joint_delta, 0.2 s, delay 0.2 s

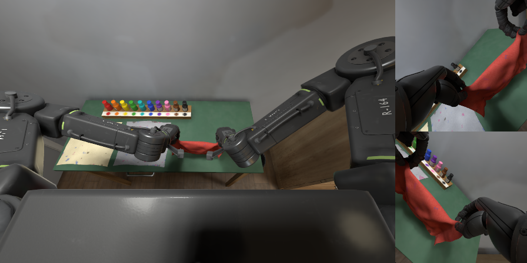R joints 94 29 -135 141 22 -81 125, 343 -87 971, 0 0 -100, 99 11 0, 0, tips 14 37 102, 19 50 105, 5 48 104, -9 36 47, -18 35 43. L joints 74 44 -114 140 17 -81 98, 353 91 972, 0 -1 -100, -98 21 0, 0, tips 14 -36 102, 20 -48 105, 5 -47 104, -8 -36 47, -18 -35 43. Torso joints 842. Base. Head 0 62. Camera 118 0 1492, 47 0 -88, 0 -100 0

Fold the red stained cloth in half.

R492484482495484496521500t500508497i499492497m500494497r500499500l500499501 L485497490496478500507500t501490496i499508497m500506497r500500500l500501501 T499 E500500
